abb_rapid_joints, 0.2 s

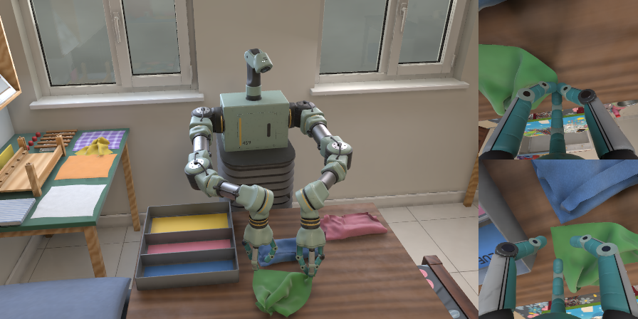R joints 82 10 -75 54 -145 118 144, 632 -86 59, 0 0 -100, 78 62 0, 43, tips 0 -29 146, 25 15 147, -26 15 146. L joints 87 9 -91 52 -129 88 127, 703 73 58, 30 0 -96, -29 95 -9, 1, tips 0 5 148, 8 -6 148, -7 -7 148. Torso joints 238. Base. Camera 1637 -266 973, -88 11 -47, 13 99 -2
T_ROB_R: MoveAbsJ [81.5,9.9,-74.7,54.3,-145.2,118.2,144.1], vmax, fine, tool0;
T_ROB_R: g_MoveTo 42.7;
T_ROB_R: Set_thumb [0.0,-29.2,146.5];
T_ROB_R: Set_index [25.4,15.1,146.7];
T_ROB_R: Set_middle [-25.5,14.5,146.5];
T_ROB_L: MoveAbsJ [87.1,8.6,-91.4,51.8,-129.3,88.1,126.9], vmax, fine, tool0;
T_ROB_L: g_MoveTo 1.2;
T_ROB_L: Set_thumb [0.0,5.3,147.9];
T_ROB_L: Set_index [8.2,-6.3,147.6];
T_ROB_L: Set_middle [-7.3,-7.0,147.6];
Set_torso [237.9];
Set_base [0.0,0.0,0.0];

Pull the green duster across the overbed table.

T_ROB_R: MoveAbsJ [79.3,9.0,-73.8,52.8,-146.5,116.5,148.5], vmax, fine, tool0;
T_ROB_R: g_MoveTo 42.8;
T_ROB_R: Set_index [25.3,15.1,146.7];
T_ROB_R: Set_middle [-25.9,15.0,146.5];
T_ROB_L: MoveAbsJ [87.0,8.6,-91.4,51.8,-129.3,88.1,126.9], vmax, fine, tool0;
T_ROB_L: g_MoveTo 4.7;
T_ROB_L: Set_thumb [0.0,-10.2,139.3];
T_ROB_L: Set_index [-9.1,5.2,135.9];
T_ROB_L: Set_middle [9.2,4.9,135.9];
Set_base [0.0,0.1,0.0];
